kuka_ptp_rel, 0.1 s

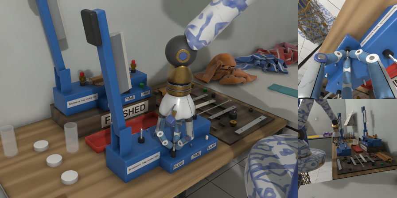R joints -49 23 29 119 -16 42 46, 170 370 78, -1 -1 -100, 75 66 -1, 9, tips 0 -12 145, 10 8 146, -13 6 146. Torso joints 468. Base. Camera -494 504 528, 90 -8 -43, -8 -100 3

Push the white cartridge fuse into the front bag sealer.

PTP_REL {A1 0.02, A2 -0.06, A3 0.03, A4 0.01, A5 0.03, A6 0.03, A7 -0.02}
GRIP(12.1)
SET_thumb({thumb_x 0.0, thumb_y -0.7, thumb_z 1.0})
SET_middle({middle_x 0.4, middle_y 0.6, middle_z 1.2})
